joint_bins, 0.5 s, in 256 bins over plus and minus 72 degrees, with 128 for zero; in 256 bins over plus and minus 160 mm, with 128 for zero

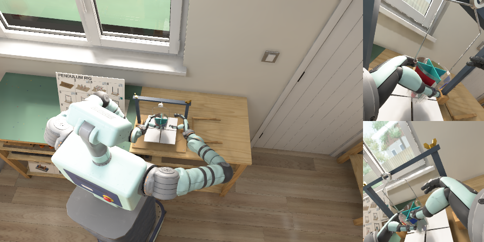R joints 46 51 -82 89 58 26 69, 480 -78 235, -1 97 -25, 99 3 10, 60, tips 13 3 105, 20 76 105, 5 75 105. L joints 69 19 -128 83 -1 -87 -109, 483 6 152, 51 -82 -27, -85 -53 1, 72, tips 17 0 106, 18 -86 104, 5 -84 105. Torso joints 411. Base. Camera -264 -364 1486, 51 16 -84, 41 -91 7

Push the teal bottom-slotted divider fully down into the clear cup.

128 128 128 128 128 128 128 190 128 128 128 128 128 128 128 128 128 129 128 128 130 130 127 126 182 128 128 128 128 128 128 128 128 128 128 128 128 128
